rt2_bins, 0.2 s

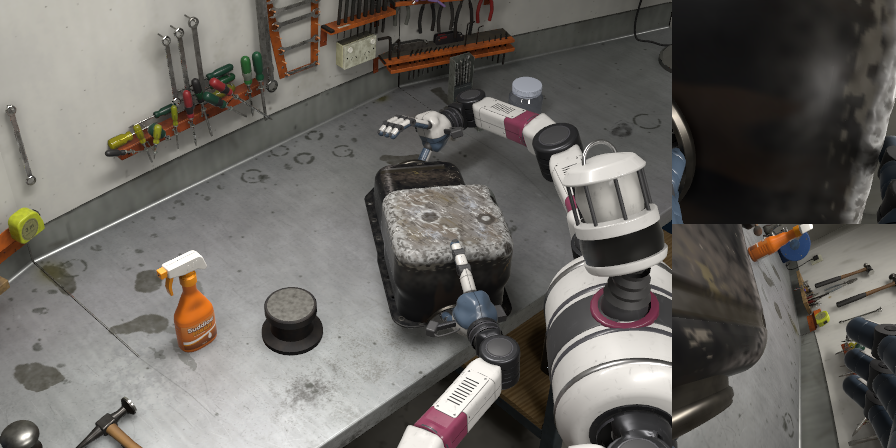R 490 -687 140, 74 67 -10, 30 -19 94, 89, tips 0 -56 144, 23 50 147, 0 50 147, -23 50 147. L 359 -268 148, 33 -94 -5, 1 -5 100, 124, tips 0 76 145, 23 -76 145, 0 -66 148, -23 -75 145. Camera 427 1126 1434, 9 -77 -64, -100 -9 -2

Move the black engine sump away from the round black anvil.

0 126 127 129 126 128 127 107 128 129 127 128 128 128 128 128 128 128 128 128 129 128 129 128 128 128 34 128 125 128 128 129 128 128 130 128 128 130 128
